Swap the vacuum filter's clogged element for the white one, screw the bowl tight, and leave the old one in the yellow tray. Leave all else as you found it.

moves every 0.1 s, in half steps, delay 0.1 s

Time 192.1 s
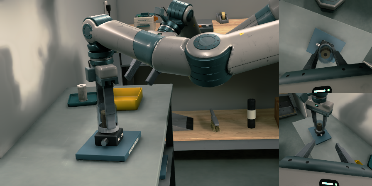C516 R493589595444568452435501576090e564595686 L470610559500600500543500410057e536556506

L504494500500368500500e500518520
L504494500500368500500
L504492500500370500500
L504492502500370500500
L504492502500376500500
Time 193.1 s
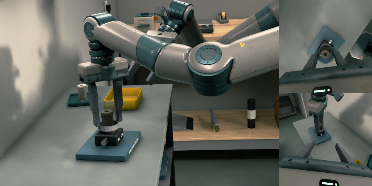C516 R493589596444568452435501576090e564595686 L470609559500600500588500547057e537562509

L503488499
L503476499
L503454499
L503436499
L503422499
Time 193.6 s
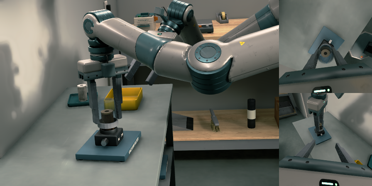C516 R493589596444568452435501576090e564595686 L470605559499600500588500547057e537560509

L505420493
L506432466e491454481
R502498496 L506450433e498458443
R496500488 L505472400e504454408
R491502475502500501500 L506486381501500498500e513454391
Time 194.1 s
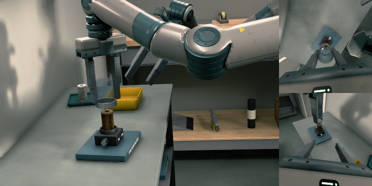C516 R493589596444568452435501576090e564596686 L471590554499600500588501547057e536551505

R481504453 L508496373e519450387
R470506431 L509498376e528460392
R459510411 L507498384
R456514399500502500500 L508498397
R457514402 L506498422
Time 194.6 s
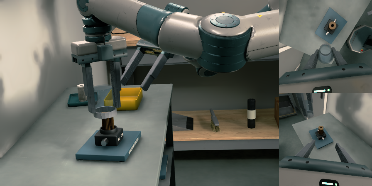C516 R487591584444568452435500576090e558596675 L472589528500600500588500547057e540542480

R461512412 L505498448
R471506436
R481504457 L503496493
R493500480
hold
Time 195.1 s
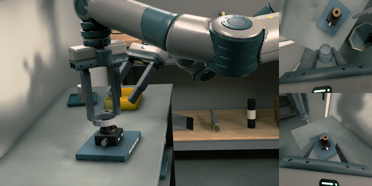C516 R479594566444568453436500576090e552595659 L472589516500600500588500547057e543542473

hold
R502498501
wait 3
R501498503
L503498503
R503498503
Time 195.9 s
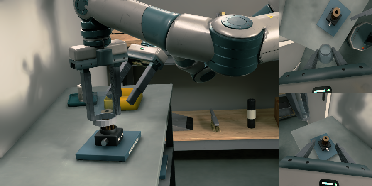C516 R478594565444568453436500577090e552595658 L472589516500600500588500547057e543541473

R503498503
hold
hold
hold
R495506496500500500494
R488514488500500500482
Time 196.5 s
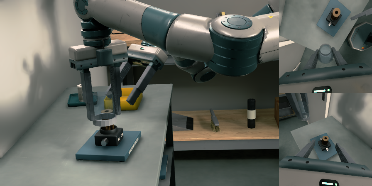C516 R478594566444568453436500577090e552595659 L472589516500600500588500547057e543542473

R475530477
R467542469502500501487
R461550464
R460550466499500502495
R468540472
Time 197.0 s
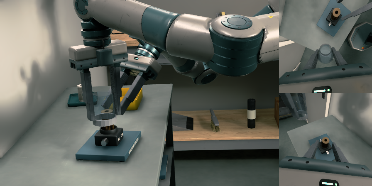C516 R472602561444569453436500577059e551597654 L472589516500600500588500547057e543542473

R477528482
R489514489
hold
hold
R501498503500500500460
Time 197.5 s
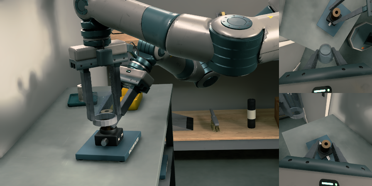C516 R467608556444568453435500576054e552598650 L472589516500600500588500547057e543542473

R501496503500500500460
R501496503500500500460
R502498501500500500490
R502496501500500500490
R502486501500500500490
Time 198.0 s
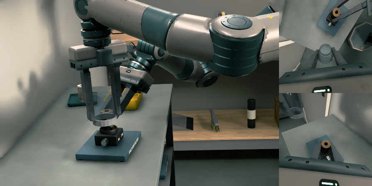C516 R467608556444568453435500576033e551598650 L472589516500600500588500547057e543542473

R504472502
R504450502
R502432505
R503428529500504500500
R505438561501510498500
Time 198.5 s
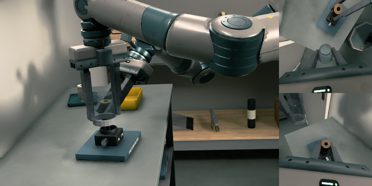C516 R467599556444568453436500576033e549594649 L472589516500600500588500547057e543542473

R507464596501518498500
R510486621501522498500e520508567
R511502635501524498500e531518576
R511506639503524499500e536516580
R511506639503524499500e538512581
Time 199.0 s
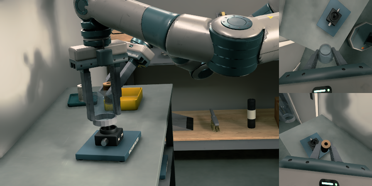C516 R469594580438569462447500585033e551593662 L472589516500600500588500547057e543542473

R511508639503524499500
R511508639501524498500 L502498501
R511506639501524498500
R511506639500524500500
R512506637500524500500
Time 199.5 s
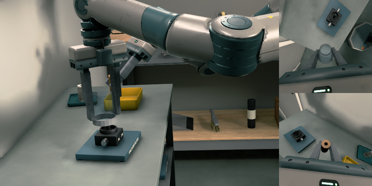C516 R470596611433570474464500593033e560595681 L472589517500600500588500547057e543542473

R512506637501526503500
R512504637501526503500
R512506637501524503500
R511510635499522502500
R512524622499518502500
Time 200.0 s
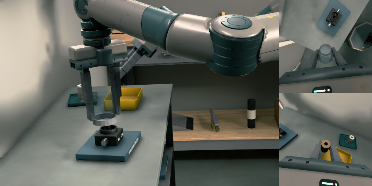C516 R472597642428569487482500598033e573595698 L472589517500600500588500547057e543542473

R511538604499514502500
R509540573
R505530545
R504516521
R503506508
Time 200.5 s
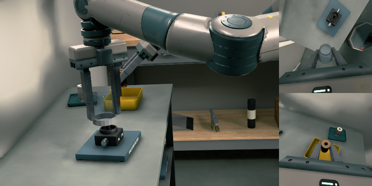C516 R473605661427568492489500599033e586595709 L472589517500600500588500547057e543542473

R502500501502500501500
hold
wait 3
R503496497
R502496494
hold
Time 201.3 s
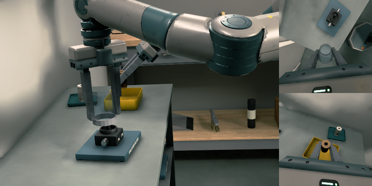C516 R473606661427568493489500599033e587595710 L472589517500600500588500547057e543542473

hold
hold
R504506500
R505518498
R509540495
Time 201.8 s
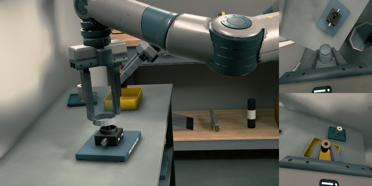C516 R474606661427568493489500599033e587595709 L472589517500600500588500547057e543542473

R512556492
R512558492
R509550495
R506536496
R503526497500500500521
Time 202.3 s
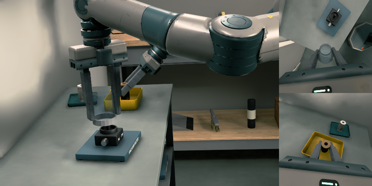C516 R475618660427568493489500599033e591600709 L472589517500600500588500547057e543542473

R503512499
hold
hold
R503496499
R507486499
R511470500500500500504
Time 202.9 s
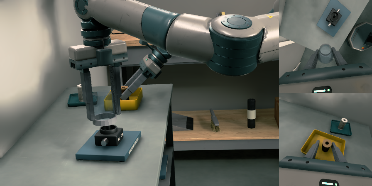C516 R475620660427568493489500599054e593601708 L472589517500600500588500547057e543542473

R519442501
R523418503500500500513
R512406512
R493408523500502500500
R456436538499504502500
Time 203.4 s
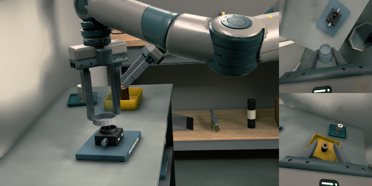C516 R478606661427568493490500599070e591596711 L472589517500600500588500547057e543542473

R423466550499504502509
R403498557499504502500
R399514555500504504508
R407526550500504504500
R421530545500504504503
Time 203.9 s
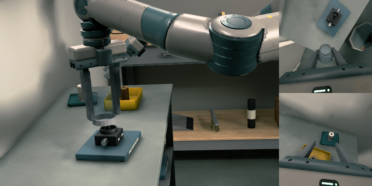C516 R460602672426567494492500600087e582591709 L472589517500600500588500547057e543542473

R443526533500504504500
R465520522
R483508510
hold
hold
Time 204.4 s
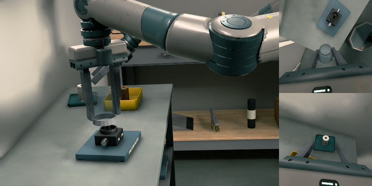C516 R449607678425566496494500600090e577591705 L472589517500600500588500547057e543542473

hold
R494506498500500500495
R484514498500500500482
R467528497
R453538498502500501487
R445546497
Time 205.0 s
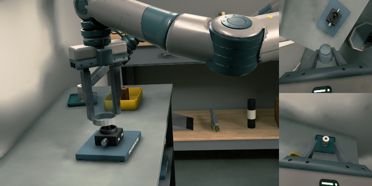C516 R446609678425566496494500600072e575592703 L472589517500600500588500547057e543542473

R445546497501500503495
R456536497
R470526498
R484512498
hold
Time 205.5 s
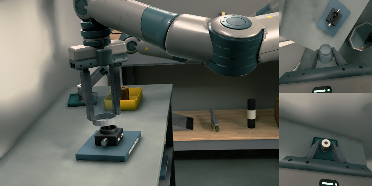C516 R435619677424565496494500600054e568593695 L472589517500600500588500547057e543542473

hold
R503498499500500500460
R503498499500500500460
R503496499500500500460
R503496499500500500490
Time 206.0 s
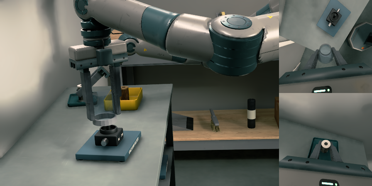C516 R434620677424565496494500600033e568593694 L472589517500600500588500547057e543542473

R503494499500500500490
R503484499500500500490
R503468499
R503438499
R504412495
R509396473501496498500
